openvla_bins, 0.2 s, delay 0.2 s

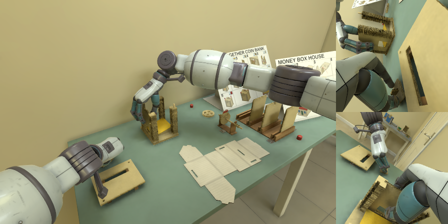R -91 27 803, -3 89 46, -87 20 -45, 21, tips 22 37 154, 30 78 155, 6 78 155. L -242 170 704, -49 40 78, -59 51 -63, 11, tips 21 -36 153, 23 -80 154, 8 -54 93. Base. Camera 517, -6 -86 -51

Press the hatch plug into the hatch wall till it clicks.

128 129 128 128 128 128 44 128 128 128 128 128 128 128 128 128 128 128 128 128 128 128 24 128 128 128 128 128 128 128 128 128 128 128 128
